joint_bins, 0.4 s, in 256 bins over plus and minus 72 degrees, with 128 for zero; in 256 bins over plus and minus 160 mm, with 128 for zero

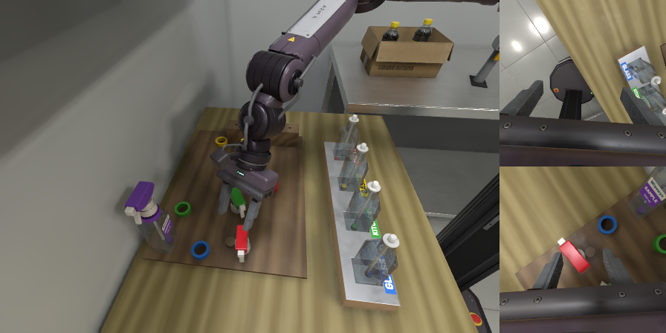R joints 66 81 -86 85 -43 -1 -92, 530 -512 123, 45 4 -89, 8 -100 -1, 57. L joints 146 -8 -135 99 -28 48 -159, 441 -51 326, 0 0 -100, 0 -100 0, 110. Torso joints 862. Base. Camera 723 -284 562, -52 -49 -70, -67 74 -2

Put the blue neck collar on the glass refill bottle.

130 99 122 83 130 131 139 132 128 128 128 128 128 128 128 255 128 128 128 128
